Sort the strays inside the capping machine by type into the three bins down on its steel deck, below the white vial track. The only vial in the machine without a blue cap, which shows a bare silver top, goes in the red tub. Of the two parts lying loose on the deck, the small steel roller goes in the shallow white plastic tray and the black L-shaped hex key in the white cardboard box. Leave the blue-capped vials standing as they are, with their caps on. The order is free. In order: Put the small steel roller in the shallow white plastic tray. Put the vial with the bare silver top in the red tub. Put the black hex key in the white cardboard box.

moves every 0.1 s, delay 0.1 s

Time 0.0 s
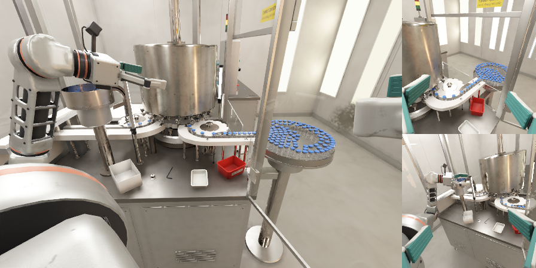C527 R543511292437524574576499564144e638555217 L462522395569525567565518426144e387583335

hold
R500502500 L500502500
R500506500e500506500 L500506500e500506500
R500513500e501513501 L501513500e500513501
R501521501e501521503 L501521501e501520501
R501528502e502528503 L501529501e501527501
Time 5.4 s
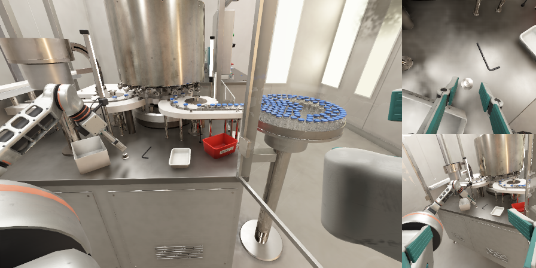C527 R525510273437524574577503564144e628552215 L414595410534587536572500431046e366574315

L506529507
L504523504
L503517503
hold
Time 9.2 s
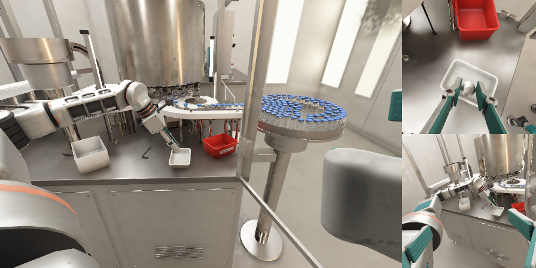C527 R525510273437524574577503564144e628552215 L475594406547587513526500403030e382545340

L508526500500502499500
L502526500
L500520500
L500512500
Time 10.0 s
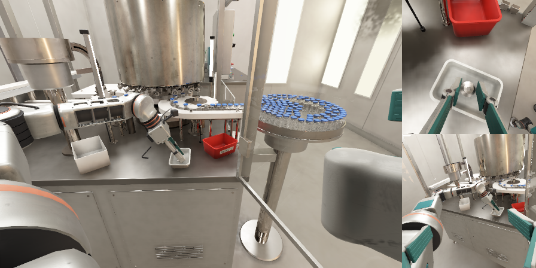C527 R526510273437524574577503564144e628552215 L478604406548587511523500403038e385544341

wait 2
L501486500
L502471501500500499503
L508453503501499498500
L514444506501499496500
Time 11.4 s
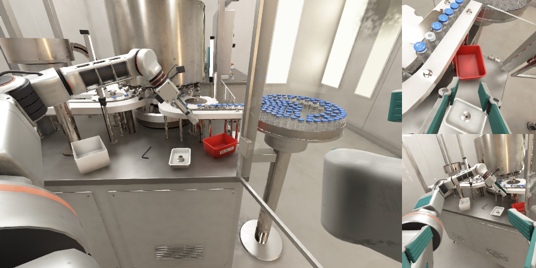C527 R526510274437524574577503564144e628552215 L493561419560578516527500404042e400524347

L527469555503498492500
L526475557503498493500
L523480552503498493500
L520485543503498494500
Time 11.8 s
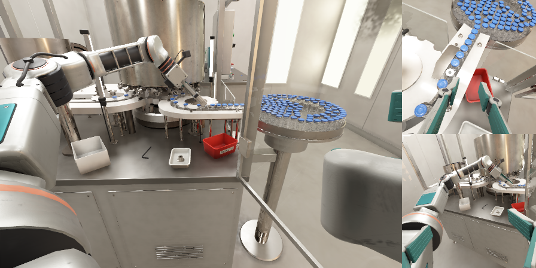C527 R526511274437524574577503564144e628552215 L502550436566573519528499404042e418518353

L512491528502498496500
L506495515
hold
hold
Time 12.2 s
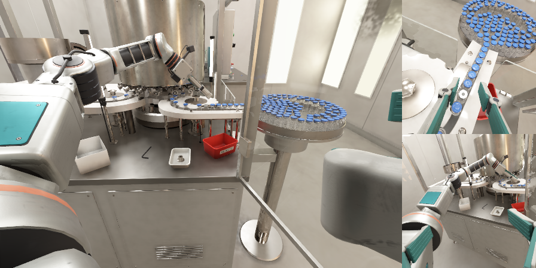C527 R526510273437524574577503564144e628552215 L506547444568570521530499404042e427518355

L500500501
hold
hold
L499513500
L499525500
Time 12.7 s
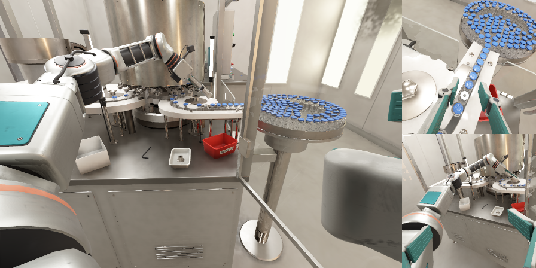C527 R526510274437524574577503564144e628552215 L506547445569570522530500405042e427519355

L499533500e487516503
L499531501e488516502
L499524500
L499517500
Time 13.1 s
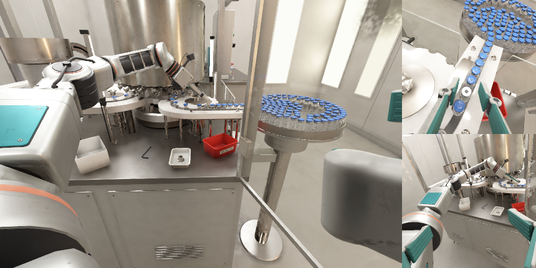C527 R526511274437524574577503564144e628552215 L506557445569570521530500405042e423523356

hold
L500506500
L500502500
hold
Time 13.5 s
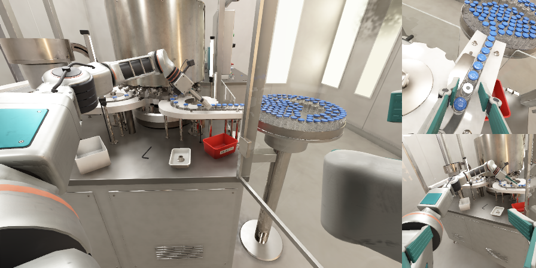C527 R526511274437524574577503564144e628552215 L506560445569569522530500405042e423525356

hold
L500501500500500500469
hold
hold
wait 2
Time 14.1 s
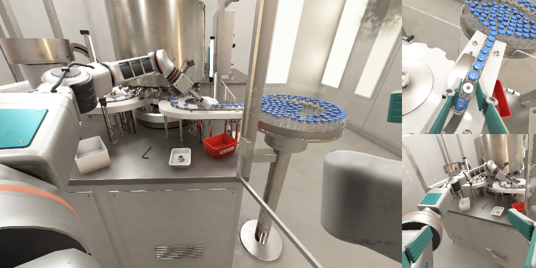C527 R526511274437524574577503564144e628552215 L506560445569569522530500405019e422525356

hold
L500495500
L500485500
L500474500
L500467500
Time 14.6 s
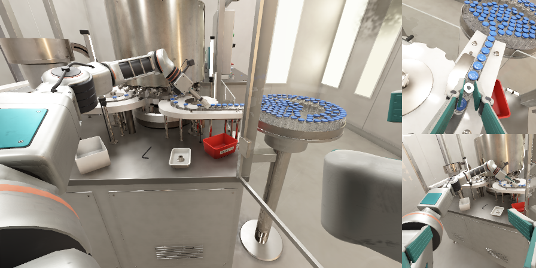C527 R526511274437524574577503564144e628552215 L505558445569569522530500405019e423523356

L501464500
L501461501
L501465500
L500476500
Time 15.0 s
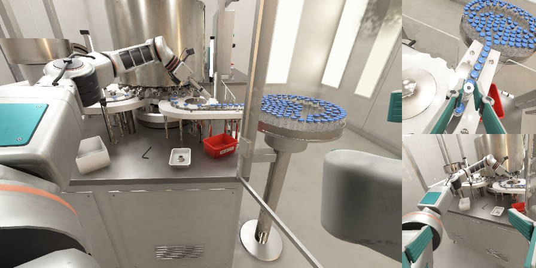C527 R526511274437524574577503564144e628552215 L506548445569569522530500405020e427519356

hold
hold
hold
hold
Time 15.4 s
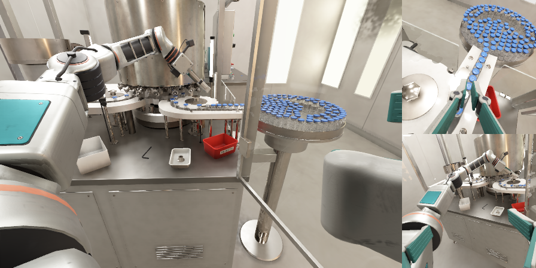C527 R526511274437524574577503564144e628552215 L506542445569569522530500405011e430517355

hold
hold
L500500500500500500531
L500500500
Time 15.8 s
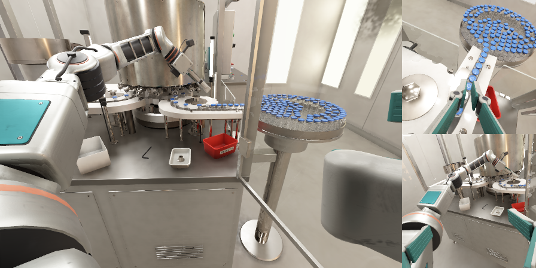C527 R526511274437524574577503564144e628552215 L506542445569569522530500405011e430517355

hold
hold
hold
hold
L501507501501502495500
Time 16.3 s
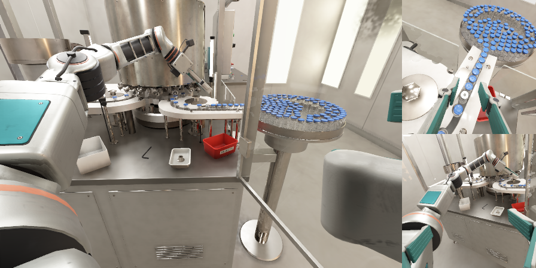C527 R526511274437524574577503564144e628552215 L506542445569569522530500405042e430517355

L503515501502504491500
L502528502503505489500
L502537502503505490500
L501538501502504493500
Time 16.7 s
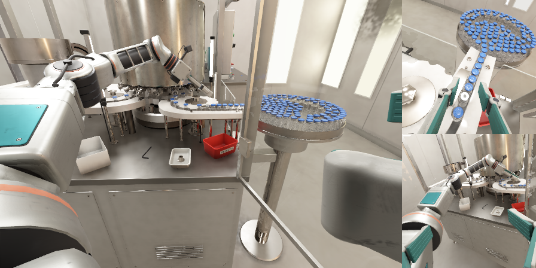C527 R526511274437524574577503564144e628552215 L506549446576562520525500403042e424523356

L501534500501502496500
L500526500
L500519500
L500511500
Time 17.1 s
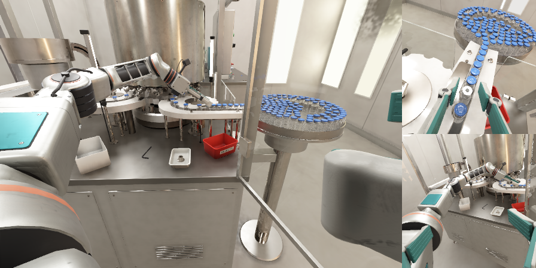C527 R526511274437524574577503564144e628552215 L507558446578559519524500403042e421528357

L500506500
hold
hold
L500500500500500500469
hold
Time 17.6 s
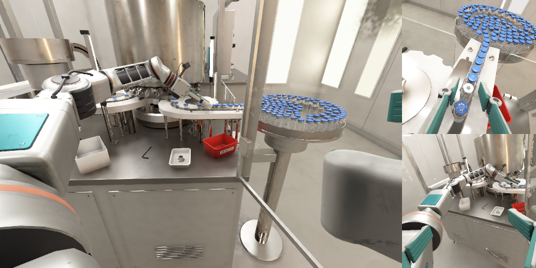C527 R526511274437524574577503564144e628552215 L507560446578559519524500403042e420529357

hold
hold
hold
hold
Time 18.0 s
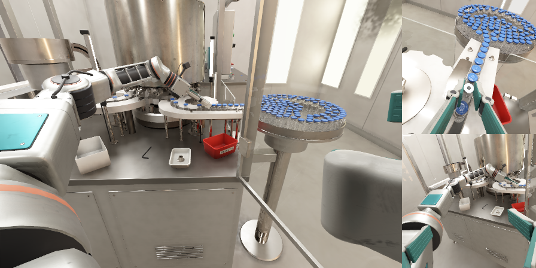C527 R526511274437524574577503564144e628552215 L507560446578559519524500403019e420529357

L500498500
L500490500
L500481500
L500472500
L500466500
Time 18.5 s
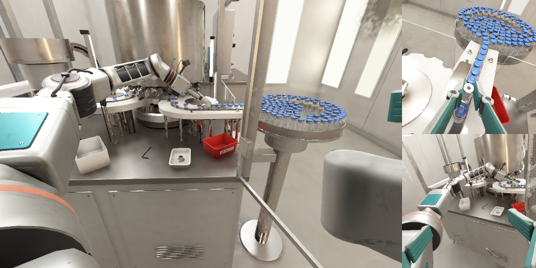C527 R526511274437524574577503564144e628552215 L507556446579559519524500403019e421528357

L500462500
L500460500
L500470500
L500482500
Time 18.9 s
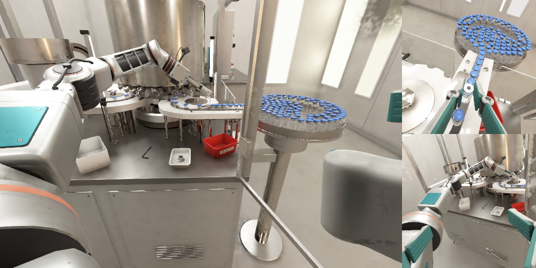C527 R526511274437524574577503564144e628552215 L507544446579559519524500403019e425523356

L500494500
hold
hold
hold
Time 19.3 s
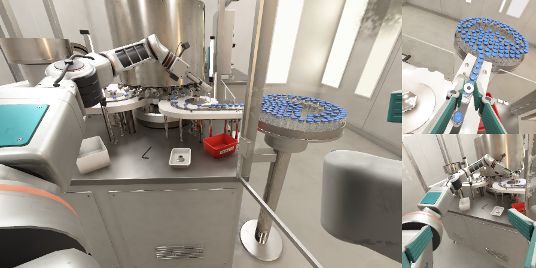C527 R526511274437524574577503564144e628552215 L507542446578559519524500403019e426521356

hold
L502500492500495500500
L504499482500491500500e459500490
L506497472500486500500e447498484
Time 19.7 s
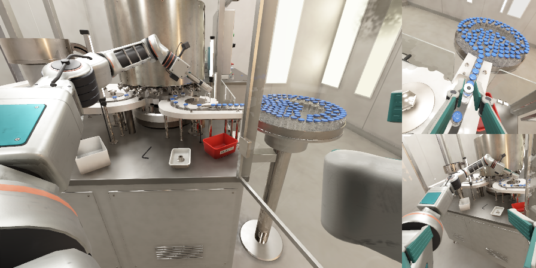C527 R526511274437524574577503564144e628552215 L507542445578559521526500404019e425521355

L507498463500482500500e445500481
L509502459500479500500
L509509456500477500500
L508517457500476499500
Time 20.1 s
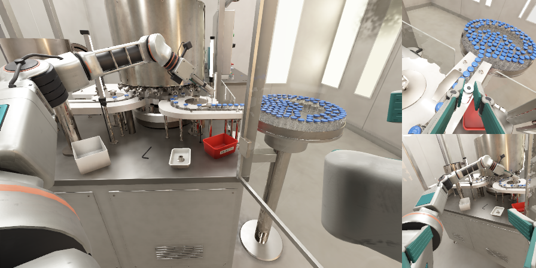C527 R526511274437524574577503564144e628552215 L509542434571560537546501411019e408520350

L506526460500475499500
L505534465500475499500
L505539472499474499500
L507542480499474499500e513490503
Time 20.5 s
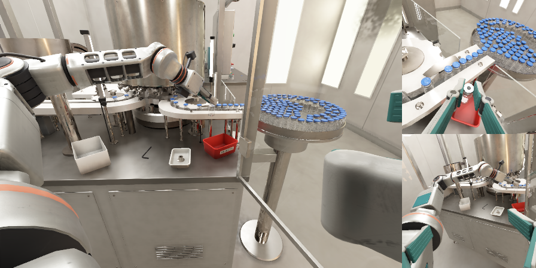C527 R526511274437524574577503564144e628552215 L511551422558559556569501427019e399519345

L511542490500474499500
L517542500500474499500
L523541510501474499500
L526544514501475499500
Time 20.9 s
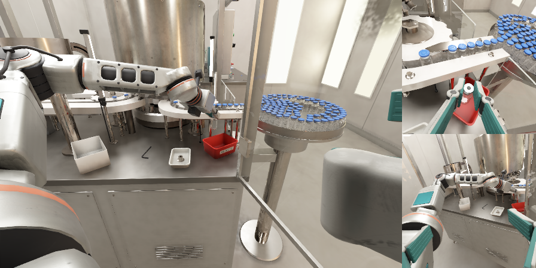C527 R525510273437524574577503564144e628552215 L514564418540559570587500450019e406514347

L524553514501480500500
L519559510500486500500
L511558506500492499500
L505548502
